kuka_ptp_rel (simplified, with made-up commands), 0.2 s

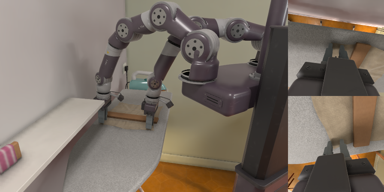R joints -60 76 -1 79 -2 21 16, 305 234 905, 5 6 -100, 72 -69 -1, 26. L joints 28 55 40 56 -5 23 23, 470 414 905, 7 7 -99, 72 -69 0, 24. Torso joints 887. Base. Camera -446 689 1410, 81 -46 -37, -49 -87 0

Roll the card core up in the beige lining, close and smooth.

R: PTP_REL {A1 -0.01, A2 1.56, A3 0.21, A4 -1.36, A5 -0.59, A6 -0.45, A7 0.52}
L: PTP_REL {A1 0.06, A2 1.88, A3 -0.25, A4 -1.15, A5 -0.06, A6 -0.51, A7 0.02}
